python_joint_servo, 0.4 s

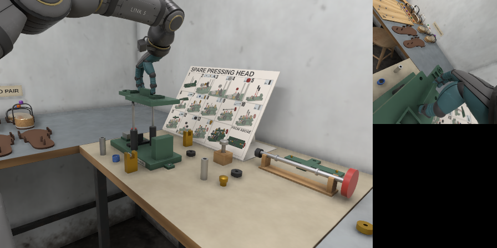R joints -29 44 -21 50 50 75 -86, 555 277 1028, 12 0 -99, -2 100 0, 57, tips 16 9 105, 19 75 106, 3 82 105. Torso joints 512. Base. Camera 164 -355 1117, 63 73 -25, 76 -65 3
arm.servo_j([-0.511, 0.775, -0.366, 0.875, 0.881, 1.312, -1.499])
arm.gripper.move(0.057)
arm.move_thumb(0.016, 0.009, 0.105)
arm.move_index(0.019, 0.075, 0.106)
arm.move_middle(0.003, 0.082, 0.105)
torso.move(0.512)
base.move(0.000, 0.000, 0.000)

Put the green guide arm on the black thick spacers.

arm.servo_j([-0.510, 0.778, -0.361, 0.889, 0.883, 1.302, -1.514])
arm.gripper.move(0.042)
arm.move_thumb(0.019, 0.040, 0.098)
arm.move_index(0.017, 0.048, 0.103)
